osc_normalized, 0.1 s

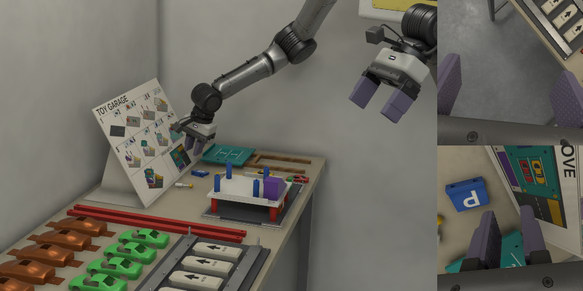R 239 -611 77, 6 -27 -96, 31 -91 27, 23. L 466 198 421, 54 -19 -82, -34 -94 0, 94. Base. Camera 1451 893 724, -62 -72 -31, -76 65 2

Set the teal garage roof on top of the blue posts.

[-0.098, -0.036, 0.007, 0.052, 0.043, 0.036, 0.50, 0.000, 0.000, 0.000, 0.000, 0.000, 0.000, -1.00, 0.000, 0.000, 0.000]
